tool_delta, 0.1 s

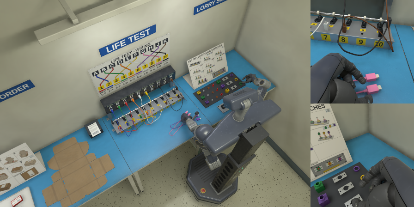R 696 1680 1300, -61 76 21, 33 0 95, 12, tips 15 28 124, 15 66 125, 7 43 74, -10 40 66, -21 39 60. L 207 1808 1031, 37 77 53, 82 0 -57, 12, tips 15 -28 124, 15 -66 125, 6 -43 74, -10 -40 66, -21 -39 59. Base. Camera 1855, -4 84 54, 100 5 0

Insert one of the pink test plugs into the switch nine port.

R500500500500500500499t499501500i500500500m500500500r500500500l500500500 L504497506499500501499t500500500i500500500m500500499r500501499l500500500 B500500500
